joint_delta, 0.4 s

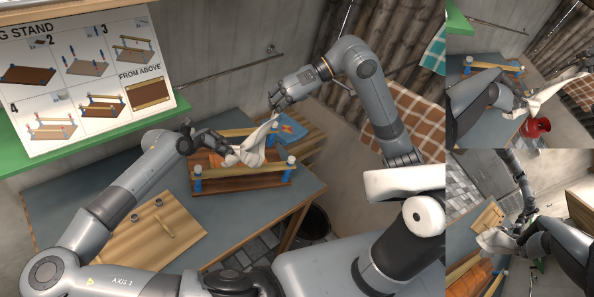R joints 61 44 -12 111 100 -91 -42, 524 -49 1240, 37 25 -90, -31 94 14, 0, tips 14 42 124, 24 51 125, 6 52 125, -13 48 121. L joints 43 82 -35 122 122 -41 53, 515 85 1118, -35 -85 -40, -93 26 26, 0, tips 15 -39 124, 24 -51 125, 6 -53 125, -13 -48 121. Torso joints 659. Base. Camera -51 303 1730, 66 -23 -71, -27 -96 7

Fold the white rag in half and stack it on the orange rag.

Rt507532484i498480491m500490494r500500500 L500500500500500500500539t502523499i502475500m500481500r498473500 B500500500
